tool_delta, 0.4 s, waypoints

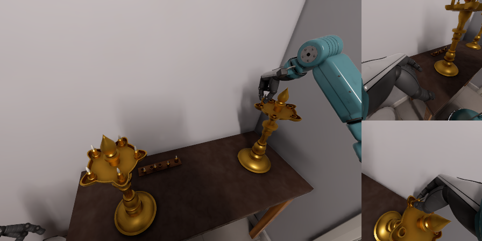R 323 296 519, 0 100 0, -18 0 98, 2, tips 16 33 124, 17 56 125, 6 45 63. L -392 502 101, 67 74 3, 4 0 -100, 48, tips 15 -4 125, 15 -90 126, 6 -44 74. Base. Head -18 38. Camera 651, 0 62 79, 100 0 0

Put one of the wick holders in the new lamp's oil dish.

R500500511500500500498t502510497i501491497m500500501 L500500500500500500501t500500500i500500500m500500500 B500500500
